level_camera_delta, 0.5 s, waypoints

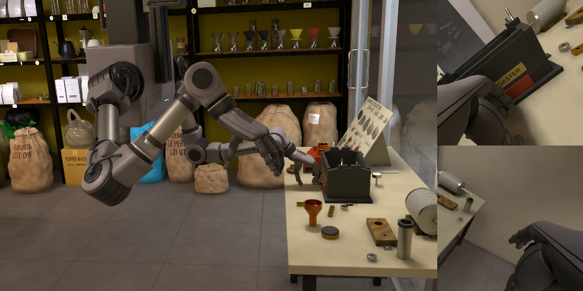R 63 315 927, 0 100 0, 96 0 -28, 96, tips 15 -12 123, 26 105 124, 5 106 125, -16 106 122, -40 102 103. L 328 630 1631, 11 99 -1, -99 11 12, 36, tips 15 -19 124, 23 -72 125, 5 -70 124, -13 -75 122, -34 -75 109. Base. Camera 662, -1 27 96, 100 5 0

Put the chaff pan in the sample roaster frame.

R501499499500500500500t500500500i500500500r500500500 L498500498500500501508t500501500i500496500m500487503r500500500l500500500 B500500500
